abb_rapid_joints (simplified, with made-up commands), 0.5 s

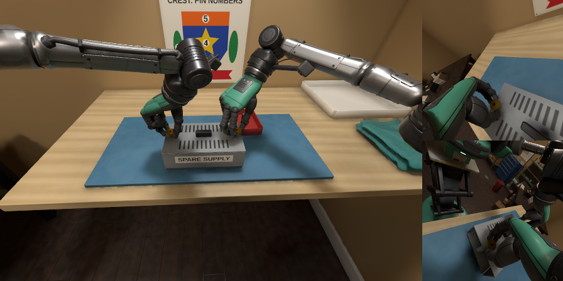R joints 102 29 -89 64 129 -94 -88, 532 -98 102, 1 0 -100, -58 81 0, 19, tips 15 31 124, 24 63 125, 7 65 125, -10 43 56, -22 42 51. L joints 121 20 -109 94 81 -100 125, 532 85 102, 0 -1 -100, -55 -84 0, 19, tips 14 -28 124, 24 -62 125, 6 -62 125, -10 -43 56, -22 -41 51. Torso joints 233. Base. Head -3 33. Camera 149 -5 393, 76 -4 -65, -5 -100 1
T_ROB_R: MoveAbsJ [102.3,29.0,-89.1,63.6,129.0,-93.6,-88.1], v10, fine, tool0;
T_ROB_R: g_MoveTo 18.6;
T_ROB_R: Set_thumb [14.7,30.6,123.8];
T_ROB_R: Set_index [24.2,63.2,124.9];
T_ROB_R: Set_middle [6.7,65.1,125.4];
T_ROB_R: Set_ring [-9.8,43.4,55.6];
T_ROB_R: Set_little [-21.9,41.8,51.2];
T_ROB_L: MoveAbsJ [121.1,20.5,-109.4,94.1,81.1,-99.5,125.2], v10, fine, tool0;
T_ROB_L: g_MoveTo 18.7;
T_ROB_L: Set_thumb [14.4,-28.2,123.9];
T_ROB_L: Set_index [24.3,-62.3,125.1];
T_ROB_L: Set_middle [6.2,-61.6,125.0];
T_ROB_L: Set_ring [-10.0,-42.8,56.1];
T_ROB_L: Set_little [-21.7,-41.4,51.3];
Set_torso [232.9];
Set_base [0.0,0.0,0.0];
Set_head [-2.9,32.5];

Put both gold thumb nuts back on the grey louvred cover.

T_ROB_R: MoveAbsJ [102.6,23.5,-90.2,56.2,129.2,-101.7,-99.3], v60, fine, tool0;
T_ROB_R: g_MoveTo 2.8;
T_ROB_R: Set_thumb [14.1,45.4,119.0];
T_ROB_R: Set_index [23.2,57.5,122.9];
T_ROB_R: Set_middle [5.5,56.8,121.5];
T_ROB_R: Set_ring [-9.9,43.7,55.4];
T_ROB_R: Set_little [-21.5,41.8,51.2];
T_ROB_L: MoveAbsJ [121.3,23.3,-109.2,97.9,78.1,-96.0,119.2], v40, fine, tool0;
T_ROB_L: g_MoveTo 4.1;
T_ROB_L: Set_thumb [16.4,-44.2,119.9];
T_ROB_L: Set_index [22.8,-54.0,122.4];
T_ROB_L: Set_middle [6.2,-52.6,121.0];
T_ROB_L: Set_ring [-10.1,-43.1,55.8];
T_ROB_L: Set_little [-21.3,-41.4,51.3];
